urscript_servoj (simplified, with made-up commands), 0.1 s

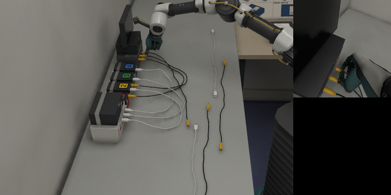R joints -29 115 45 -71 59 -82, 453 -748 888, 39 1 -92, -50 -84 -22, 0, tips 17 37 106, 19 55 109, 6 45 63, -10 43 56, -22 42 50. Torso joints 193. Base. Camera 975 690 1815, -26 -74 -62, -92 39 -8
servoj([-0.5017, 2.0055, 0.7831, -1.2405, 1.0222, -1.4390])
rq_move(255)
set_thumb([0.017, 0.037, 0.106])
set_index([0.019, 0.055, 0.109])
set_middle([0.006, 0.045, 0.063])
set_ring([-0.010, 0.043, 0.056])
set_little([-0.022, 0.042, 0.050])
set_torso([0.193])
set_base([0.000, 0.000, 0.0000])

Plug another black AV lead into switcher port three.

servoj([-0.5125, 2.0090, 0.7754, -1.2287, 1.0187, -1.4443])
rq_move(254)
set_thumb([0.022, 0.065, 0.083])
set_index([0.026, 0.028, 0.084])
set_ring([-0.011, 0.043, 0.055])
set_little([-0.022, 0.042, 0.049])
set_base([0.000, 0.000, 0.0001])
